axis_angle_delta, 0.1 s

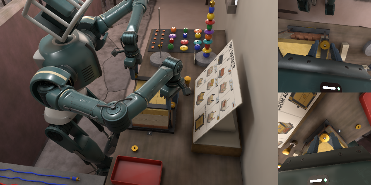R 501 -85 161, 0 0 -100, -51 -86 0, 39. L 293 103 162, 1 -1 -100, 13 99 -1, 38. Base. Camera 572 -861 955, -20 71 -68, 98 19 -9

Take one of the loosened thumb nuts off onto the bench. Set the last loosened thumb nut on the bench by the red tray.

right rotation: 0.00 0.00 -1.00 27.5
left position: 0.0 0.1 0.0; rotation: 0.02 -0.02 -1.00 27.5
base: 0.0 0.0 0.0
